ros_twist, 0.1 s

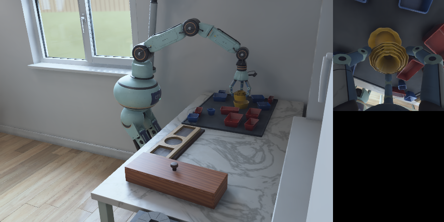R 624 68 103, 0 -1 -100, 8 -100 1, 83, tips 0 -50 146, 43 25 147, -43 25 147. Base. Camera 994 -1751 700, -41 84 -36, 90 43 -4

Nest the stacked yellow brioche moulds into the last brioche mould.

twist: {linear: {x: 0.021, y: 0.045, z: -0.028}, angular: {x: -0.02, y: 0.01, z: -0.12}}
gripper: {position: 0.068}
thumb: {thumb_x: 0.000, thumb_y: 0.000, thumb_z: 0.000}
index: {index_x: 0.000, index_y: 0.000, index_z: 0.000}
middle: {middle_x: 0.000, middle_y: 0.000, middle_z: 0.000}
cmd_vel: {linear: {x: 0.000, y: 0.000}, angular: {z: 0.00}}
